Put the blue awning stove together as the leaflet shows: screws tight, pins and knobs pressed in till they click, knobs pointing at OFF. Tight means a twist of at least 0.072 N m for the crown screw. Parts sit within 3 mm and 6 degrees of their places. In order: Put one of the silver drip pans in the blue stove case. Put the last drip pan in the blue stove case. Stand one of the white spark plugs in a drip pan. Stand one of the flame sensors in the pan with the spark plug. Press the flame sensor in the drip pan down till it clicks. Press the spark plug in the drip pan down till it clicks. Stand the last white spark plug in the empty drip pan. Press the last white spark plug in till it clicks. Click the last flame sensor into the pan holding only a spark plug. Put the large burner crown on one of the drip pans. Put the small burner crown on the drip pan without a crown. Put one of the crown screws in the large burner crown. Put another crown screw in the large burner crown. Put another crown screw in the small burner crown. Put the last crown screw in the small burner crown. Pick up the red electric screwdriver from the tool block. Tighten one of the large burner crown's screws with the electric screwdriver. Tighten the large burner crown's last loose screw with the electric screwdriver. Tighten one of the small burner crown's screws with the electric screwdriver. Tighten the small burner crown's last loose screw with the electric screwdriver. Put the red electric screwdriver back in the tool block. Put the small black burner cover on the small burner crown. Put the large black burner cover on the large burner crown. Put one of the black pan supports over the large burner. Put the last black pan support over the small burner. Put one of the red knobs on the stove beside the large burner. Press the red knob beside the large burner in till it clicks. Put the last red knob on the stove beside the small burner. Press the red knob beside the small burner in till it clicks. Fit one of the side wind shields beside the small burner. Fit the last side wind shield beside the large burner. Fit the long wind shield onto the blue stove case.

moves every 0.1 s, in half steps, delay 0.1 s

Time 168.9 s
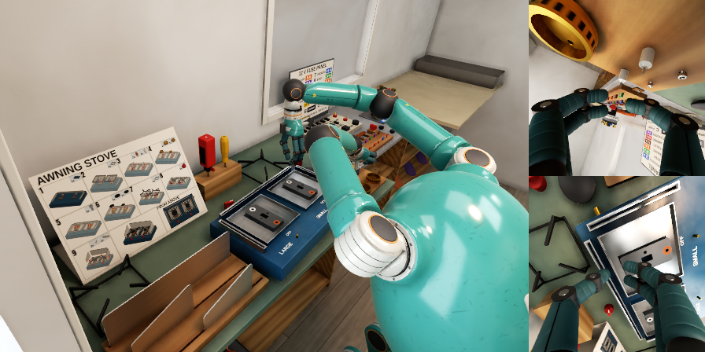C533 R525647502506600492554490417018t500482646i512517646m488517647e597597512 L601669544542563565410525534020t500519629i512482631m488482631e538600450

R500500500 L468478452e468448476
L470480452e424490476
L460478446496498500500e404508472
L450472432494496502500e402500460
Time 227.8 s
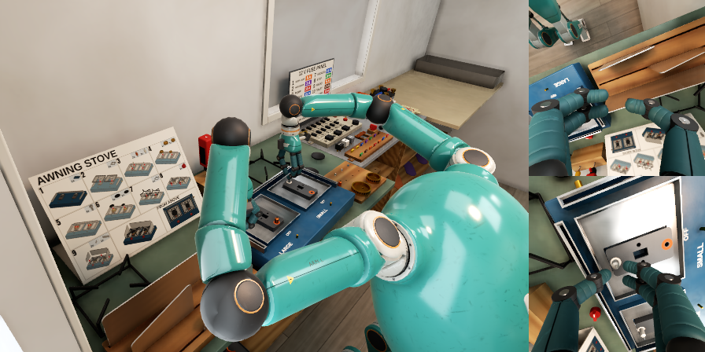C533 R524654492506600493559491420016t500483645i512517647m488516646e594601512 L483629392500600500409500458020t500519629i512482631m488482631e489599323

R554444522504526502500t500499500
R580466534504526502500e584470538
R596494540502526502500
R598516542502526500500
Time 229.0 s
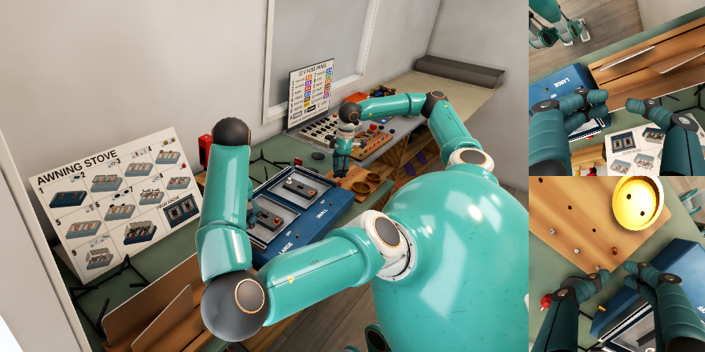C533 R571666514500600500510500400018t500482645i512517647m488517646e645601527 L483629392500600500409500458020t500519629i512482631m488482631e490599323

R506508502500502498500
hold
hold
hold
R504516500e504500500
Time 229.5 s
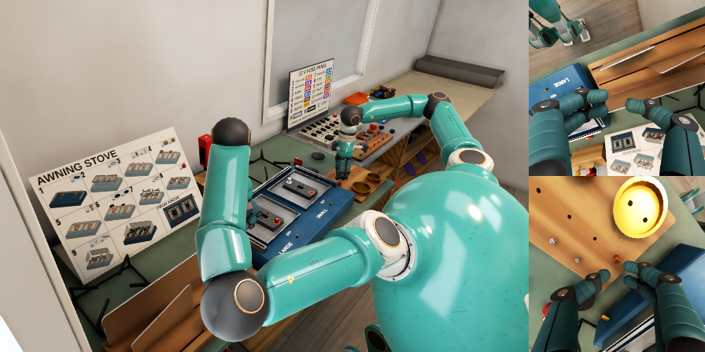C533 R573668514500600500508500400018t500482645i512517647m488517646e647602527 L483629392500600500409500458020t500519629i512482631m488482631e490599323

R508532498500502500500e506502500
R506536500e504510502
R502530500
R500518500
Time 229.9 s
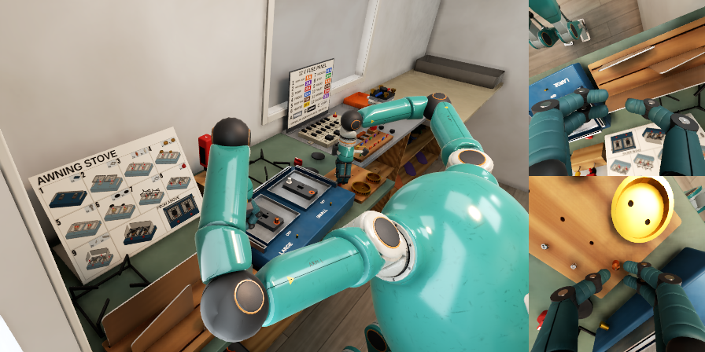C533 R574674514500600500507500400018t500482645i512517647m488517646e647604527 L483629392500600500409500458020t500519629i512482631m488482631e489600323

hold
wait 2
Rt500504500i500495500m500496500
hold
Rt500504500i500495500m500496500
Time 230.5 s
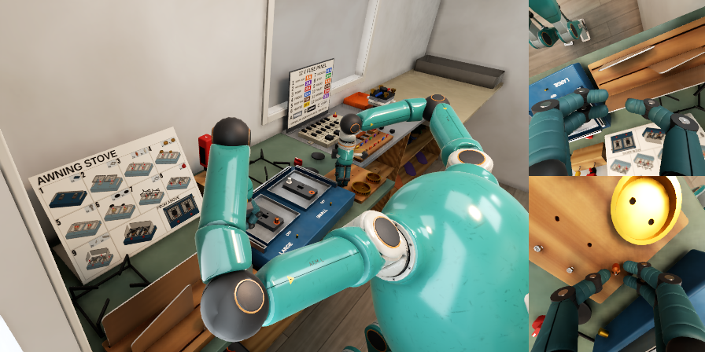C533 R574676514500600500507500400017t500483645i512516647m488516646e647605527 L483629392500600500409500458020t500519629i512482631m488482631e489599323

Rt500504500i500495500m500496500
Rt500504500i500495500m500496500
Rt500504500i500495500m500496500
Rt500499500i500500499m500496500
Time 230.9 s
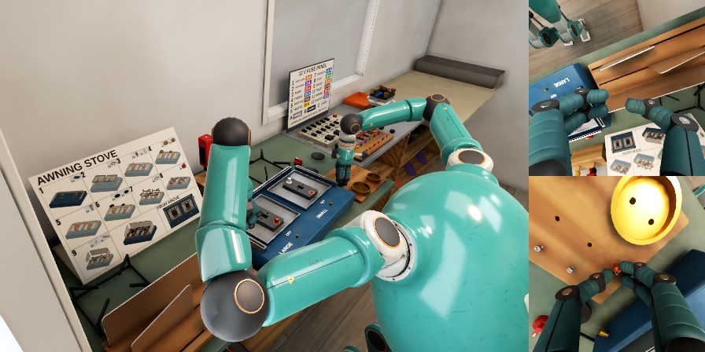C533 R574676514500600500507500400007t500487645i512511647m488511646e647605527 L483629392500600500409500458020t500519629i512482631m488482631e489599323

Ri500500499m500496500
Rm500495500
Rt500503499i500497499m500500499
Rt500506498i500495499m500499499
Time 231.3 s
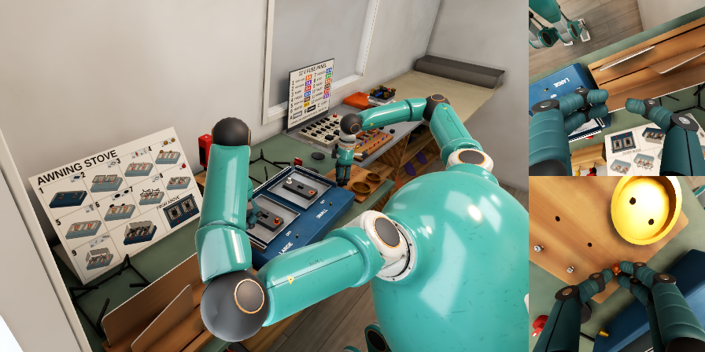C533 R574676514500600500507500400006t500486646i512512647m488507646e647605527 L483629392500600500409500458020t500519629i512482631m488482631e489599323

hold
hold
Rt500503499i500494498
hold
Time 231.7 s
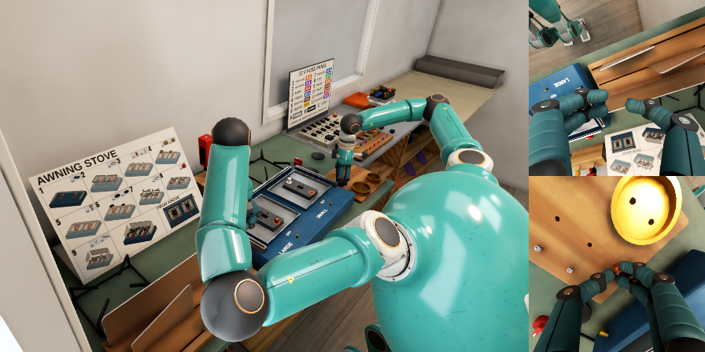C533 R574676514500600500507500400003t500489645i512511647m488506646e647605527 L483629392500600500409500458020t500519629i512482631m488482631e489599323

hold
R500488500
R500476500
R500482500
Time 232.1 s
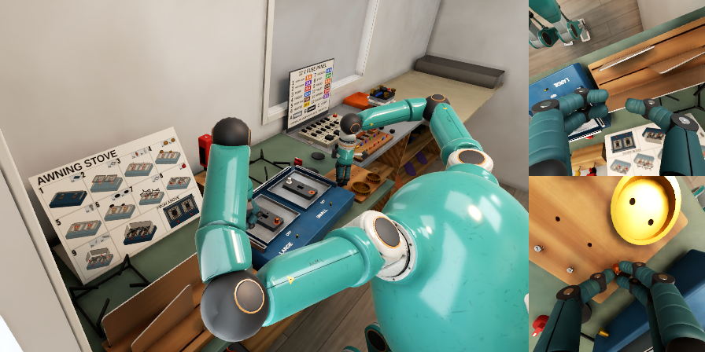C533 R574675514500600500507500400003t500488645i512511647m488506646e647604527 L483629392500600500409500458020t500519629i512482631m488482631e489599323

hold
R500500500
hold
R498496498t500505498i500493497m500498499
R494480494t500512495i500488495m500493497
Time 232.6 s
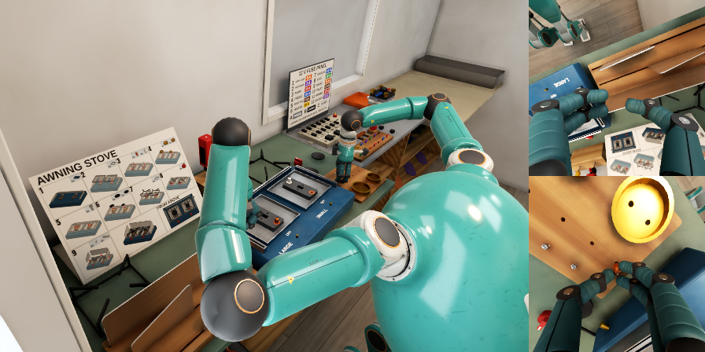C533 R574673514500600500507500400003t500488645i512511647m488506646e648603527 L483629392500600500409500458020t500519629i512482631m488482631e489599323

R486462486t500520490i500482491m500487494
R472444470498498500500t500520489i500480490m500488493
R460432458494496500500t500519490i500478489m500491495
R454426452494496500500
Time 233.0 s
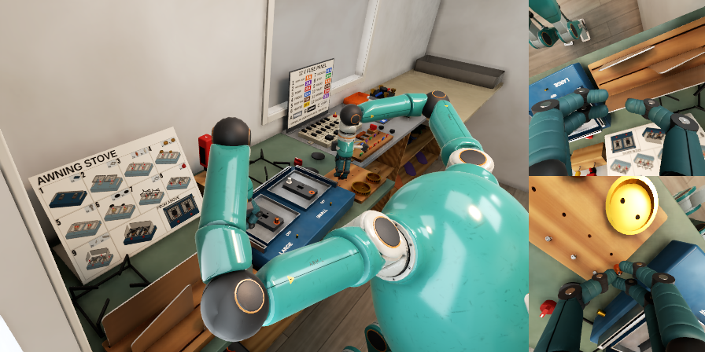C533 R571665511500600500507500400000t500492644i512511647m488499642e644601526 L483629392500600500409500458020t500519629i512482631m488482631e489599323

R452428450494496500500e444468490
R448438446e440470488
R448454444496498500500e440474486
R454474450496498500500
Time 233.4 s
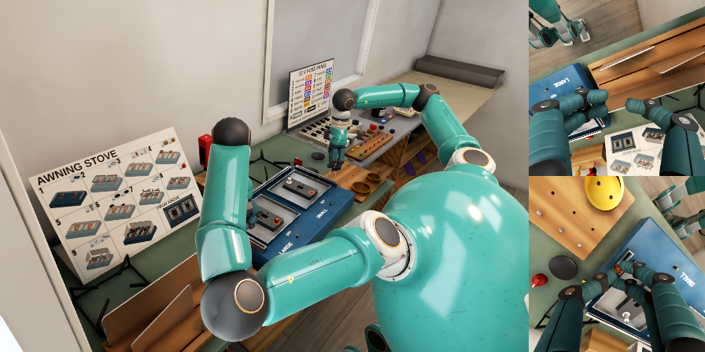C533 R560650500501600496510496401000t500492644i512511647m488498642e632594525 L483629392500600500409500458020t500519629i512482631m488482631e489599323

R458492456496498500500
R460506458496498500500
R458516456496496500500
R462526460
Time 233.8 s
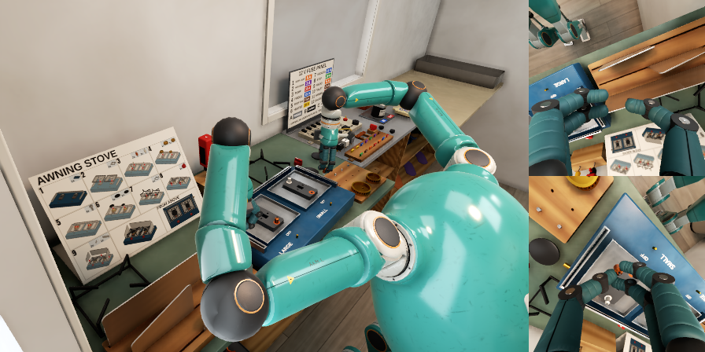C533 R551647489501600493512493401000t500492644i512511647m488498642e620593522 L483629392500600500409500458020t500519629i512482631m488482631e489599323

R466530464498498500500t500517492i500477489
R472530470
R476528476498498502500
R486518486
